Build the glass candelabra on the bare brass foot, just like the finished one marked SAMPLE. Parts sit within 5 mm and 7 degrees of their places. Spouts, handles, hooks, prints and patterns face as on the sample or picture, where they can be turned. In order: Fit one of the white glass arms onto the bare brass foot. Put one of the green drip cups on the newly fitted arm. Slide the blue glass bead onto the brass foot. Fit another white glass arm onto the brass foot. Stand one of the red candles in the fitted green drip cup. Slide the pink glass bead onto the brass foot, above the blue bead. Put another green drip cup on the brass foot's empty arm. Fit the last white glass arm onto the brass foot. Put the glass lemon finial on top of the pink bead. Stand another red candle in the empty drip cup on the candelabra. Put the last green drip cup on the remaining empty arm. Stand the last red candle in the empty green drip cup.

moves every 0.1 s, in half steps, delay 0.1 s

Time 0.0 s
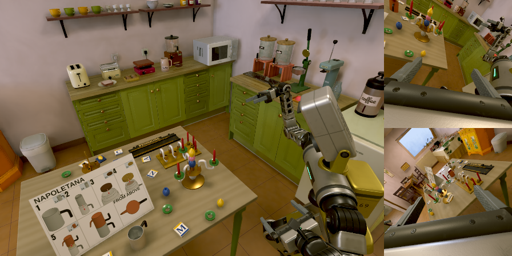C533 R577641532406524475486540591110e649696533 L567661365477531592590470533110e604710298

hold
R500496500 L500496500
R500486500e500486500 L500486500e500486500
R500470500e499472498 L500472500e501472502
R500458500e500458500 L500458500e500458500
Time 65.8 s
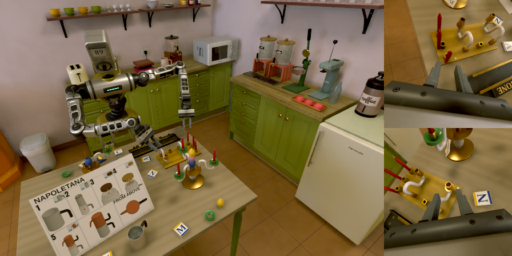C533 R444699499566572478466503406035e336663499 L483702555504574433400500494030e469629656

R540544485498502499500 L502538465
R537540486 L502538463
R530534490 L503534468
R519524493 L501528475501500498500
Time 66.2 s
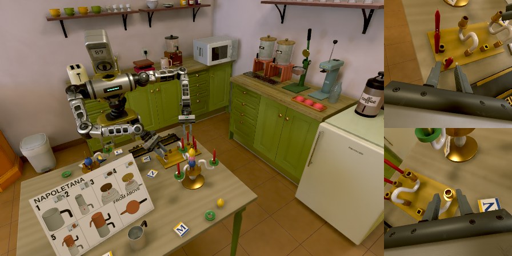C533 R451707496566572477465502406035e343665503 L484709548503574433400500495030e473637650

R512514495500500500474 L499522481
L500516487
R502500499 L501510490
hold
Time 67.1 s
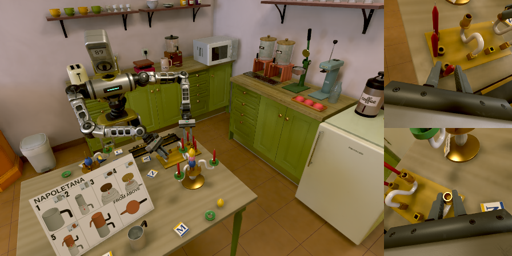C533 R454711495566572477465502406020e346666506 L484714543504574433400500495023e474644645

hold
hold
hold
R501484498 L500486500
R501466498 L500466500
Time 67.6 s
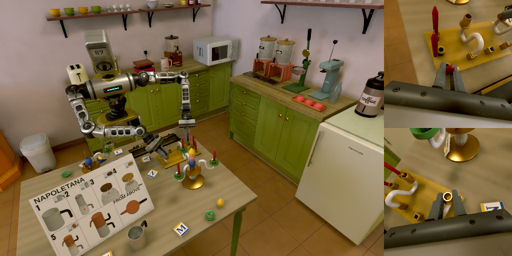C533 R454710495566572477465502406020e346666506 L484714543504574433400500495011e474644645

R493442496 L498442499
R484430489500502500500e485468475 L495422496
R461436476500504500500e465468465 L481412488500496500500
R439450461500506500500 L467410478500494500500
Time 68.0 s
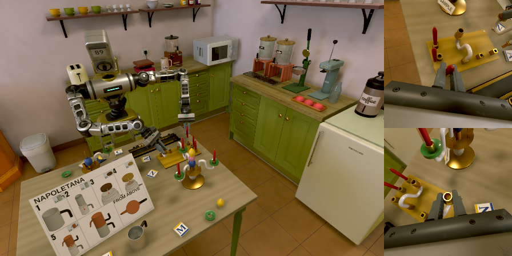C533 R452697493566572477465502406020e345661502 L483700542504574433400500494011e474639648

R423460450500506500500 L458414473500492500500
R420466447500506500500 L455416470500490500500
R418468447500506500500 L453418469500490500500
R418468447500506500500 L451418469500492500500e516512459
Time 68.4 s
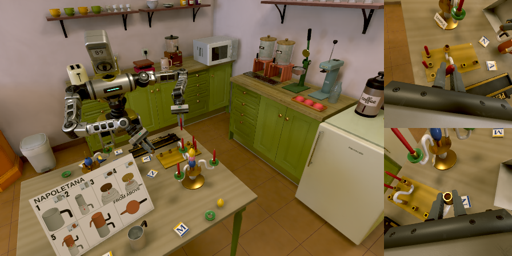C533 R435689482565571473460502408020e330657494 L474681537509574433401501487011e474639646

R416472446500508500500 L451418469500492500500
R416474446500508500500 L453418469500490500500
R416478446500506500500 L453420469500490500500
R416482444500506500500 L453418469500492500500
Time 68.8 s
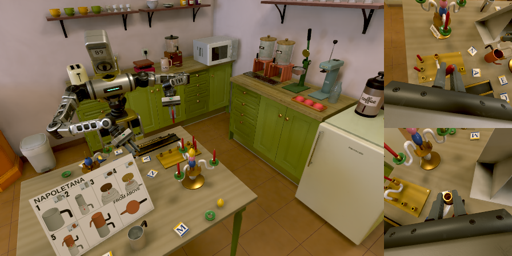C533 R419683472563571470456502410020e313654490 L465665531513574434402500481011e478642634

R414486444500508500500 L454422472500492500500
R414488444500508500500 L459430475500492500500
R414492445499508502500e431482509 L470448481500494500500
R412496445499508502500e431482513 L481466486500496500500
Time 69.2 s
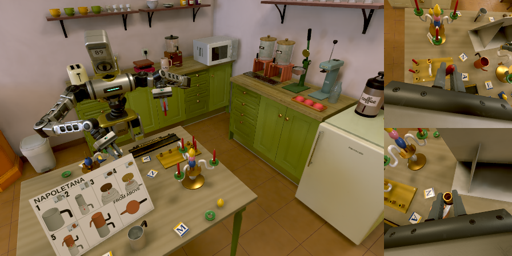C533 R398680458562571466450501413020e296652491 L454647524517574435403500475011e480642614

R414500444500506500500e432486518 L490484493
R414502444500506500500
R412504445500508500500
R413506447500508500500
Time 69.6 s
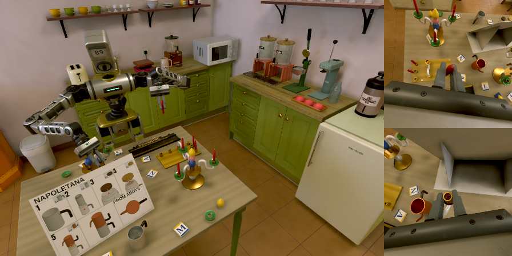C533 R379680446559571463446501416020e282649494 L452644523518574435404500473011e479640608

R420512462500506500500
R429520479500506500500
R452522500
R477520516
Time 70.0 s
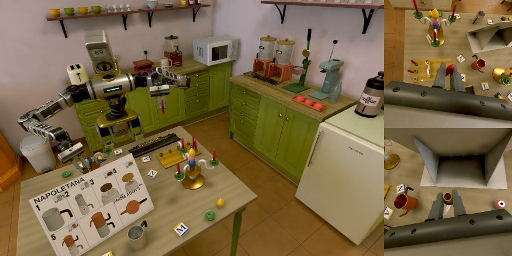C533 R362683439558571460442501419020e271647499 L452644523518574435404500473011e479640608

R492512512
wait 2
R502500501
hold
R499504502501502502500
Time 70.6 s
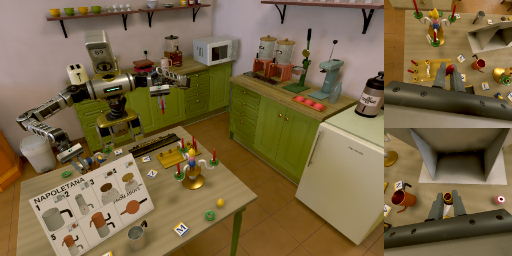C533 R360685441558571460442501419020e267647502 L452644523518574435404500473011e479640608

R499510502501504504500
R500512500
R500512500
R500512500
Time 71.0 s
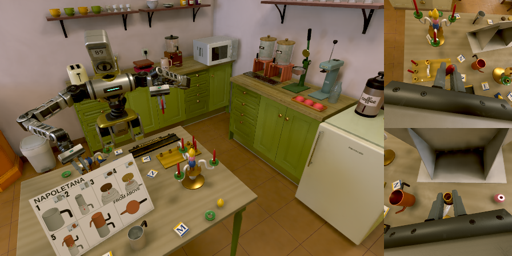C533 R360687441556572459441500420020e268648501 L452644523518574435404500473011e479640608

R500512500
R500512500
R500512500
R499512502
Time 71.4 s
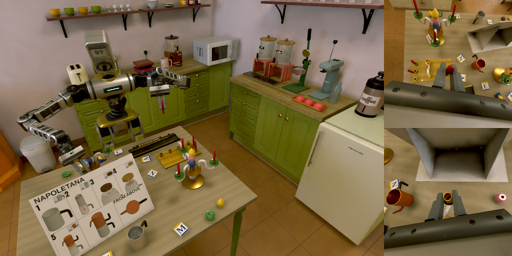C533 R360689441556572459441500420020e268649501 L452644523518574435404500473011e479640608

R500512500
R500510500
R500508500
hold
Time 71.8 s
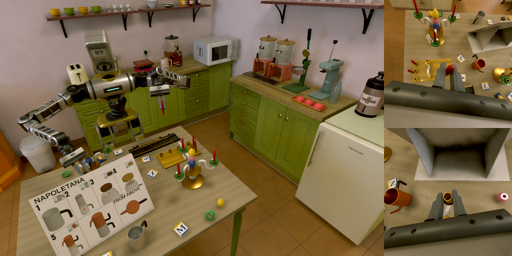C533 R360692441556572459441500420020e268649501 L452644523518574435404500473011e479640608

hold
R499502502500500500516
hold
R500500500
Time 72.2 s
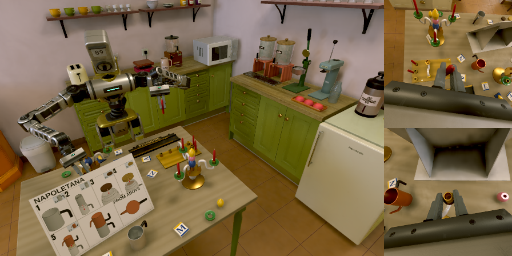C533 R360692442556572459441501420036e268650501 L452644523518574435404500473011e479640608

hold
hold
R500500500
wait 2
R492488506 L487504494500502500500
R482474511 L469510487500506500500
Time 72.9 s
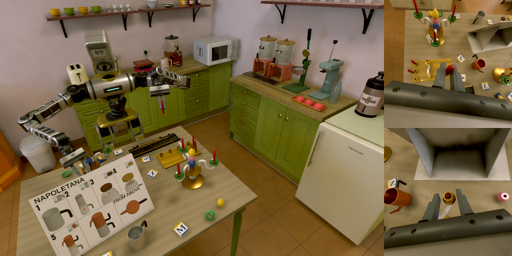C533 R360692441556572459441500420036e268650502 L452644523518574435404500473011e479640608

R469456520 L446518478500512500500
R456444522500502500520 L428524468500516500500
R444450506500508500500 L413528464500518500500
R436472485500516500500 L407528460498520499500
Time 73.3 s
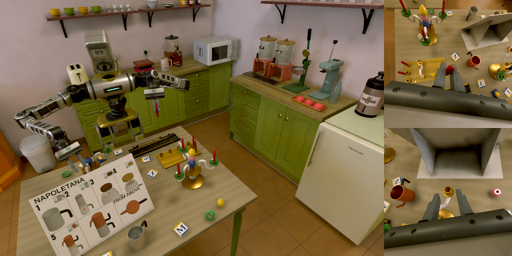C533 R354683445555572458440500420046e262645505 L441648518513574434402500481011e478642600

R433502459499522498500 L407530460498522501500
R434530441499528498500 L407532460499522502500
R437554438497532497500 L407532460500520500500
R442568443497532497500 L407530460500520500500e464510437
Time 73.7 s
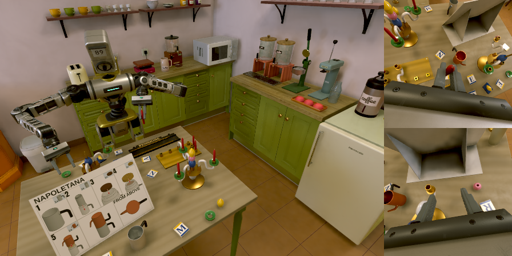C533 R340683438549571450428500431056e256642510 L421654510502574432400500497011e472646585

R448574451496530499500 L407528462499520502500
R457580454496528499500 L407528462498522501500
R469580456498524499500e521524485 L407532462498522501500
R479574458498518499500 L409532461499520502500
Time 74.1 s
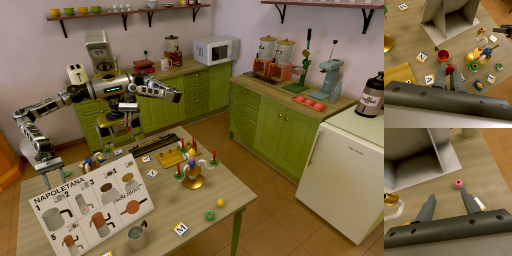C533 R328699426537569438414500449056e257646510 L400661501492573433401500512011e463648571

R493554469498510499500 L409530461500520500500
R501538482500504500500 L409530463498520499500
R503516490500502500500 L418536467498518501500
R501504496 L431544473499516502500
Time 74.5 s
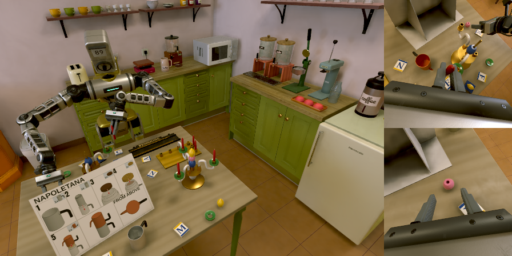C533 R326711419532569435410500456056e262652507 L380668492481573434404500527011e451651560

L457542483499510502500
R500500500 L481534492500504500500
L496520499500502500500
L500506500
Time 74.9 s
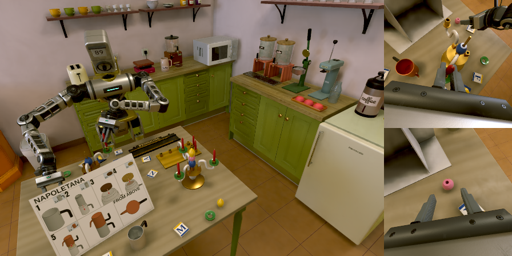C533 R326712419532569434410500457056e263652506 L370676488476573436406499535011e444656557

hold
hold
L502502501
L502506501
L501510502
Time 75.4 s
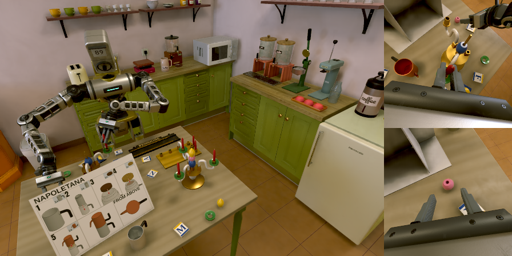C533 R326712419532569434410500457056e263652506 L370677488475573436406499535011e444656557

L499512502498500499500
L500512500
L500512500499500502500
L500510500
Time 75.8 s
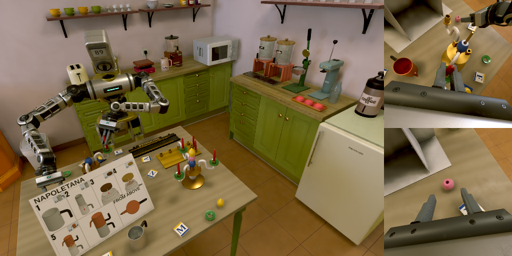C533 R326712419532569434410500457056e263652506 L370680489475572435406500535011e445658558

L499510502498500501500
L499512502498500501500
L502514501497500503500
L502516501
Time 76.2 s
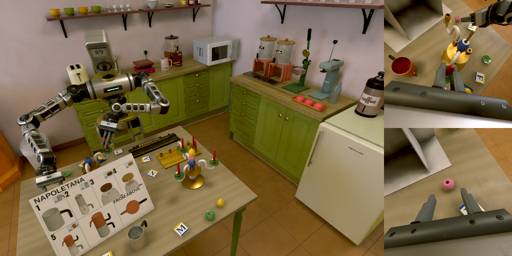C533 R326712419532569434410500457056e263652506 L370681489475571434406499535011e445659559

L502518501499500502500
L500520500
L500520500
L500520500
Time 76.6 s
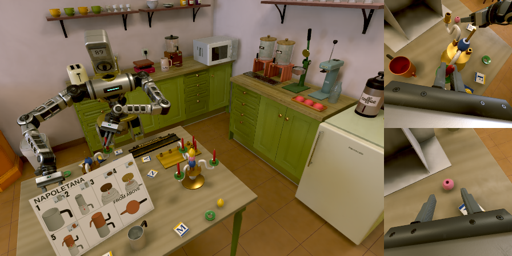C533 R326712419532569434410500457056e263652506 L370683489473569433406498535011e446662561

L500520500
L501520498
L501520498
L500522500
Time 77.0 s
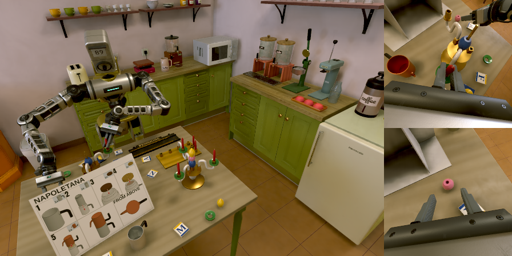C533 R326712419532569434410500457056e263652506 L370685489473569433406498535011e446663561

L501526498
R501502498 L501526498502500499500
hold
hold
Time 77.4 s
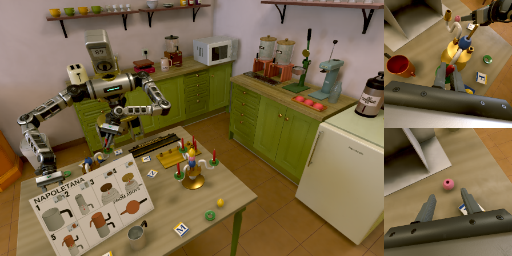C533 R326712419532568434410500457056e263652506 L370686489473568432407498535011e446664562

L499518496507500496500
L497510495510500495500
L495504494510500493500
L497500495508500494519
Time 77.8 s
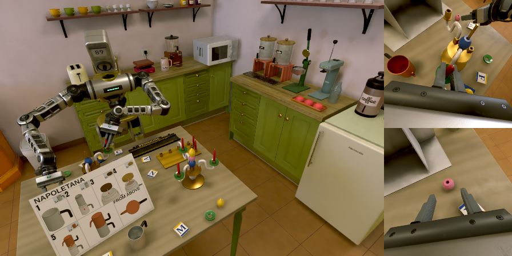C533 R326712419532568434410500457056e263652506 L370686489474570434407499536011e445662561

L499500498
hold
hold
hold
hold
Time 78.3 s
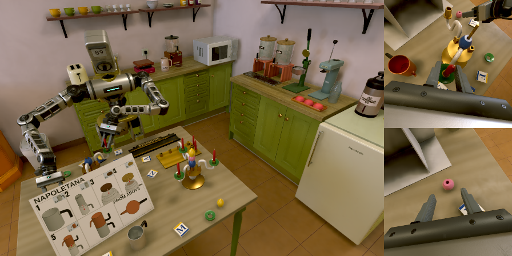C533 R326712419532569434410500457056e263652506 L370685488476573436407500536030e444661559

R504508493 L503488509
R508518481 L508472521
R515528471 L518450537500498500500
R518536466 L530436548500496500500
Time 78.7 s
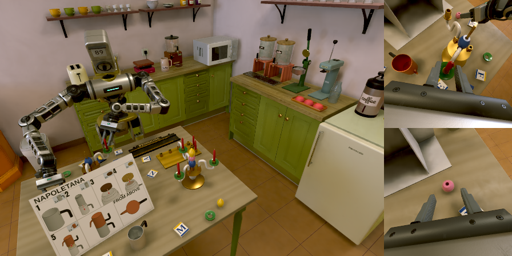C533 R327714416532568434410500457056e265653505 L371681492476573436406500535030e445659559

R518536468 L550434550500492500500
R515532469 L572442546500486500500e553464532
R512526474 L589452539500480500500
R509520482 L599460531500478500500
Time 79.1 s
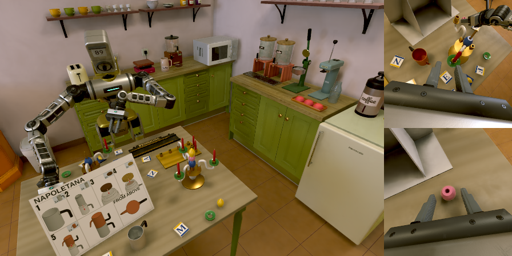C533 R331722409532569435410500457056e274659501 L383667502481573434404500528030e455653564

R506514487 L602466528500476500500
R503508490500500500471 L602466530500476500500
R502506494 L602466530501476498500
L602466530501476498500
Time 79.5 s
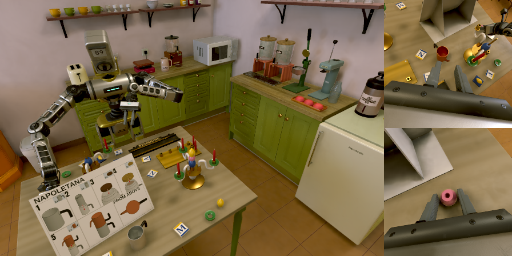C533 R332724406532569435410501457033e278661499 L405660509492572431401500510030e466649576

L602466530498476499500
L602466528498476499500
L602466528500476500500
R500502500500500500504 L602466530500476500500
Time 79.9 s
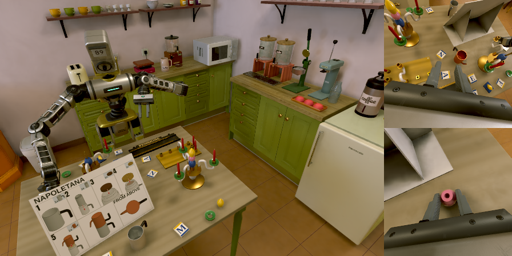C533 R332724406532568434410500457033e279661499 L428652515505572430400500492030e475645592

L598468529498478499500
L590470527498480499500
L569476520500484500500
L544484513501488498500
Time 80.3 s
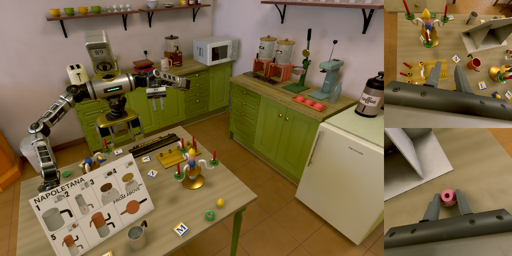C533 R332724406532568434410500457034e279661499 L448645522516571431403500477030e479642606

L521494506
L506498500500498500500
L501500498
hold
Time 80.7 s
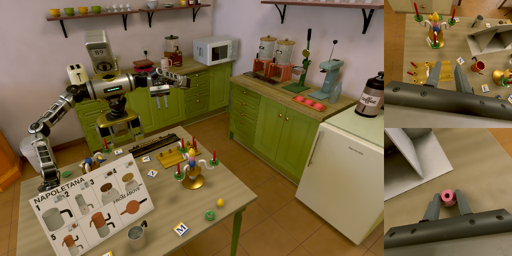C533 R332724406532568434410500457034e279661499 L452644523519571432404500473030e480641610

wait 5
R500486500
R499466502
R502438507500496500500
R507418519500490500500 L500500500
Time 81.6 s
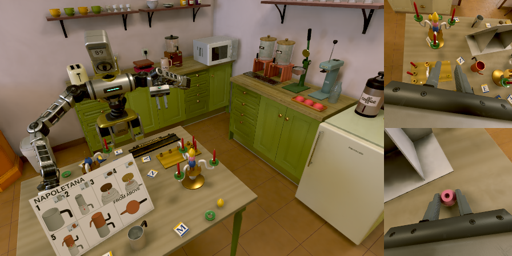C533 R332721406532569435410500457034e277660499 L452644523519571432404500473030e480641610

R515410536500480500500e455452512
R520412552500472500500e454450514
R522414559500468500500
R522416561500466500500
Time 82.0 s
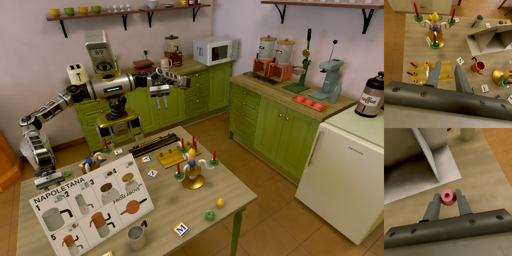C533 R335703414540569439416500445033e268650502 L452644522519571432404500473030e480641609

R523416563501466498500
R524418567501466498500
R525420572500466500500
R525426576500464500500
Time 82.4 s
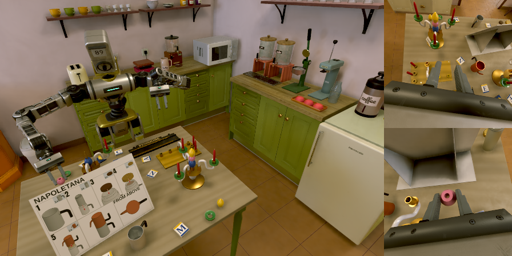C533 R339685428554568451432500426033e260643507 L452644522519571432404500473030e479641609

R528434581501464498500
R530444588502464499500
R532460597502464501500
R533476601500464500500
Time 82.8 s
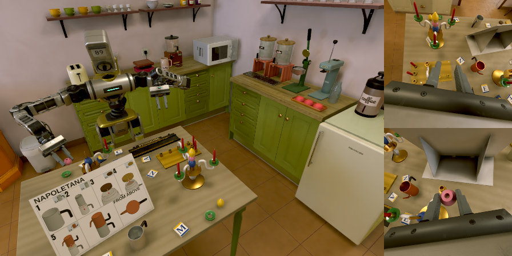C533 R345670445565568467454500411033e255639511 L452644523519571432404500473030e480641610

R530492596501468498500
R525508585501474498500
R517522557500482500500
R507528527502490501500
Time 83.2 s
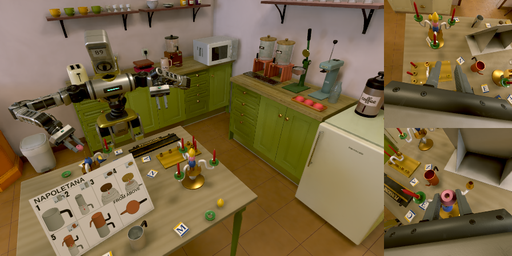C533 R351668466571568482476500403033e252637514 L452644523519571432404500473030e480641610

R502518507
R502506501
hold
hold
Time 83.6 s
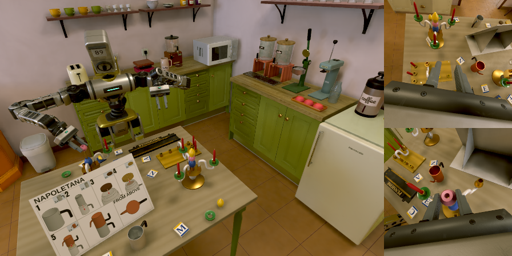C533 R353672469572568486480501402033e252638515 L452644522519571432404500473030e480641610

R498504499498500499500
R498510501
R499514502
R500514500
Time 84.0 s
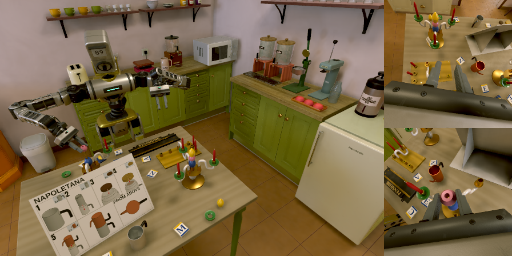C533 R352673470572568486480500402033e251638515 L452644523519571432404500473030e480641610

R500514500
R500518500
R500530500
R500540500
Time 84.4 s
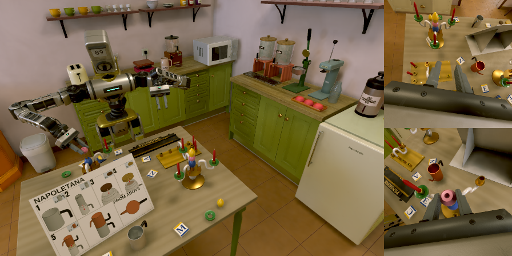C533 R352676470572568485480500402033e251638515 L452644523519571432404500473030e480641610

R500538500
R500530500
R500522500
R500514500
